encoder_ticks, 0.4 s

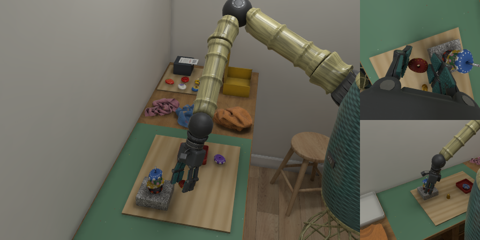R joints 117 39 43 123 79 39 41, 651 -109 151, 23 22 -95, 69 -73 0, 48. Torso joints 710. Camera 695 935 1112, -2 -83 -55, -100 0 3
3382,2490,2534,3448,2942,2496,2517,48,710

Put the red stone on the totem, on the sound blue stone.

3424,2540,2539,3378,3121,2515,2255,38,709
